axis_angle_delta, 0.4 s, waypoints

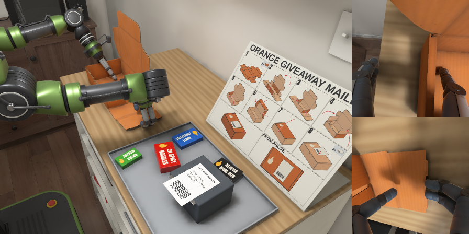R 536 -192 17, 0 26 -97, -1 -97 -26, 50, tips 0 -33 129, 12 34 131, -12 34 131. L 558 179 24, 41 7 -91, -1 -100 -8, 126, tips 0 71 148, 12 -74 147, -12 -74 146. Base. Camera 235 -916 624, 41 67 -62, 85 -52 1

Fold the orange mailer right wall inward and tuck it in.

right position: 0.1 1.0 1.5; rotation: 0.85 0.30 0.44 1.1; gripper: 3.4; thumb: 0.0 0.0 0.0; index: 0.0 -0.9 -0.4; middle: 0.0 -0.9 -0.3
left position: -0.2 0.2 -1.4; rotation: 0.97 0.21 0.09 3.9; gripper: 11.3; thumb: 0.0 -0.8 0.2; index: 0.0 0.0 0.0; middle: 0.0 0.0 0.0
base: 0.0 0.0 0.0
